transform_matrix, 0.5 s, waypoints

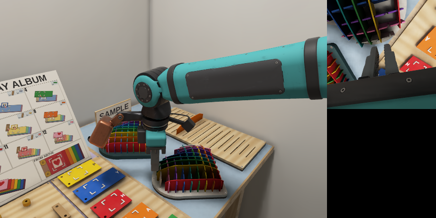R 422 444 58, 0 0 -100, -100 -4 0, 12. Base. Camera -108 450 482, 90 -4 -44, -3 -100 3
matrix: 0.040 -0.999 0.000 0.422 -0.999 -0.040 -0.002 0.444 0.002 0.000 -1.000 0.058; gripper: 0.012
base: 0.000 0.000 0.000

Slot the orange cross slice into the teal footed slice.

matrix: 0.334 -0.942 -0.002 0.515 -0.942 -0.334 0.000 0.414 0.000 0.002 -1.000 0.098
